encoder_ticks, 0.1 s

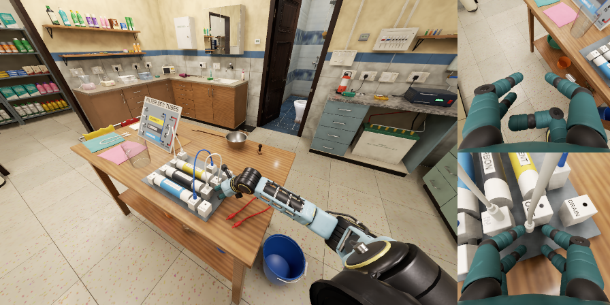R joints 15 44 -23 113 33 -65 112, 553 -245 41, 65 14 -75, 21 -98 0, 24, tips 19 -20 131, 19 20 131, -19 20 131, -19 -20 131. L joints 107 81 -84 111 -101 74 -59, 539 376 312, 67 1 -74, 0 -100 -1, 32, tips 19 24 131, 19 -24 131, -19 -37 131, -19 -22 84. Torso joints 654. Base. Head -29 35. Camera 127 -45 572, 72 -39 -57, -48 -88 0
2215,2549,1787,3330,2419,1307,3325,24,19,-20,131,19,20,131,-19,20,131,-19,-20,131,3260,2970,1097,3309,900,2890,1376,32,19,24,131,19,-24,131,-19,-37,131,-19,-22,84,654,0,0,2048,1721,2446

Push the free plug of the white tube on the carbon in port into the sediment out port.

2227,2542,1783,3316,2420,1308,3318,23,19,-20,131,19,20,131,-19,20,131,-19,-20,131,3260,2970,1097,3309,901,2890,1376,33,19,25,131,19,-24,131,-19,-37,131,-19,-22,84,654,0,0,2048,1723,2447
